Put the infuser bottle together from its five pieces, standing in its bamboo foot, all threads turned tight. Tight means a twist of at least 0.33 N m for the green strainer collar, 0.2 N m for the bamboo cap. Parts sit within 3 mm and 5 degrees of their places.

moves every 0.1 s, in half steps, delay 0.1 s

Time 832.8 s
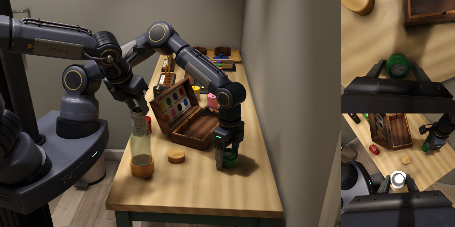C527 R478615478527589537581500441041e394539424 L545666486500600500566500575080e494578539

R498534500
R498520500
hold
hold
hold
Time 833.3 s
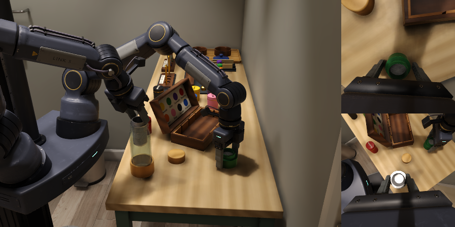C527 R478622478527589537581500441041e397539423 L545666486500600500566500575080e494578538

R498500500500500500529 L498498500500500500460
L498498500500500500460
L498498500500500500460
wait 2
L498498500500500500460
L498498500500500500490
L498498500500500498490
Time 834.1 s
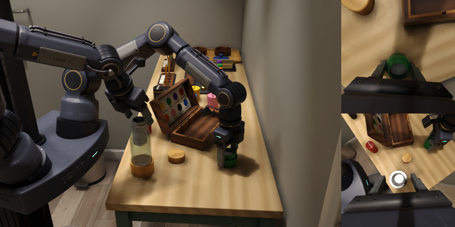C527 R478622478527589537581500441070e397539423 L545666486500600500566500575062e494578538

L498498500500500498490
hold
R498498500
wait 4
R494484494
R489472489504498498525
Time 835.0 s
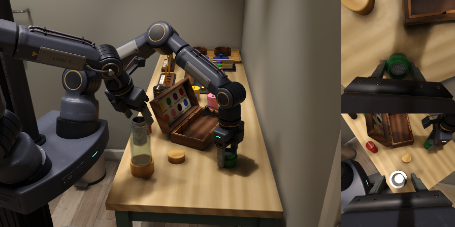C527 R478622478527589537581500441070e397539423 L545666486500600500566500575062e494577538

R486484477516492493500
R486508467529484486500
R487528459539480481500e484524447
R487540457543478479500
R487542457545478477500
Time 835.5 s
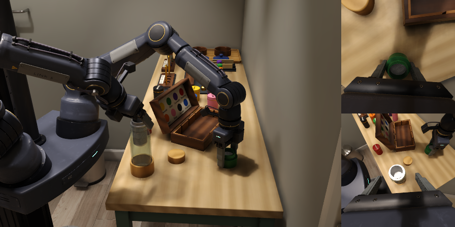C527 R475621471530577556587503450095e390541417 L545666486500600500566500575062e494577538

R487540459545478477500
R489534463537480479500
R490528469531484484500
R491520479523488488500
R493512486515492491500
